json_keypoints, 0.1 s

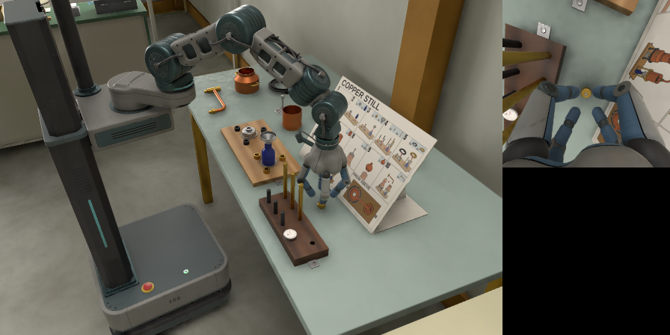R 426 -529 780, 0 0 -100, 85 -53 0, 39, tips 0 -29 158, 29 0 158, 0 29 158, -29 0 157. Base. Camera -124 -1236 1534, 34 72 -60, 89 -46 -4
{"arm": {"points": [426.1, -529.9, 900.5, 400.8, -514.0, 780.6, 450.5, -545.0, 780.3], "thumb": [0.0, -28.7, 157.5], "index": [28.6, 0.0, 157.7], "middle": [0.0, 28.9, 157.8], "ring": [-28.7, 0.0, 157.4]}, "base": [0.0, 0.0, 0.000]}

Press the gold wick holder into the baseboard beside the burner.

{"arm": {"points": [425.8, -529.3, 900.7, 400.8, -513.9, 780.7, 450.4, -544.9, 780.7], "thumb": [0.0, -28.7, 157.1], "index": [28.5, 0.0, 157.7], "middle": [0.0, 28.8, 157.8], "ring": [-28.9, 0.0, 157.5]}, "base": [0.1, 0.0, 0.000]}
